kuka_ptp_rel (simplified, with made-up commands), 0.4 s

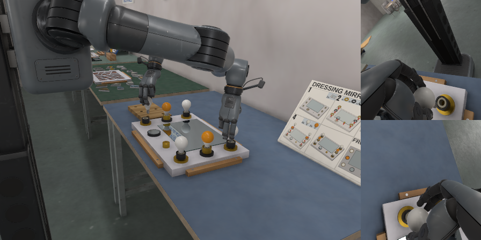R joints 70 38 -81 79 88 -86 -168, 602 -116 109, 26 32 -91, -70 -59 -40, 53, tips 17 12 123, 27 81 124, 6 81 124, -13 41 66. L joints 58 83 -75 117 119 -70 -96, 406 251 145, 5 5 -100, 67 74 7, 37, tips 16 -19 123, 26 -73 125, 6 -71 124, -14 -42 56. Torso joints 740. Base. Camera 19 -869 507, 41 84 -36, 90 -44 1

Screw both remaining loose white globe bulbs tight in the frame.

R: PTP_REL {A1 -0.03, A2 -0.01, A3 0.00, A4 0.12, A5 -0.03, A6 0.02, A7 0.13}
R: GRIP(42.3)
R: SET_thumb({thumb_x 0.1, thumb_y -0.6, thumb_z 0.1})
R: SET_index({index_x -0.6, index_y -5.8, index_z 0.0})
R: SET_middle({middle_x 0.0, middle_y -6.8, middle_z 0.0})
L: PTP_REL {A1 -1.56, A2 -0.49, A3 -0.49, A4 -1.23, A5 0.70, A6 -0.10, A7 -1.74}
L: GRIP(21.6)
